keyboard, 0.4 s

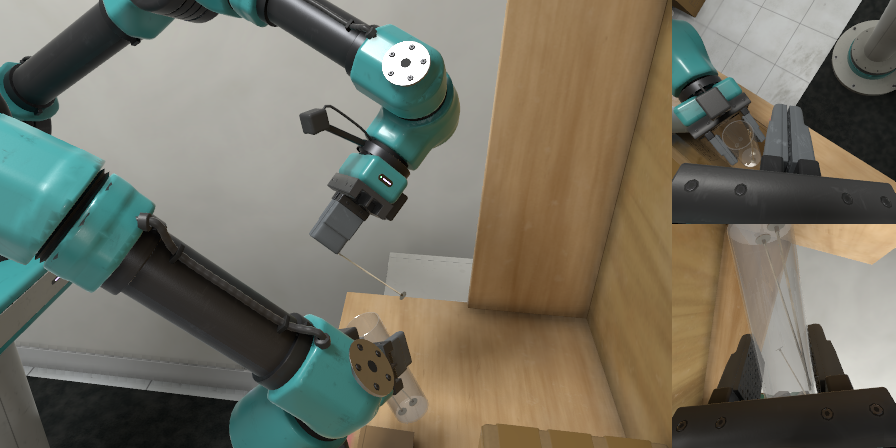R 51 477 542, 50 29 82, -82 45 35, 43. L -9 364 616, -59 69 -43, -26 34 91, 1. Camera 623, 0 49 87, 100 0 0

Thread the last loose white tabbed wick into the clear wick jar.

R> x10 L> a11 r43 s32 k7 q5 j13 x1
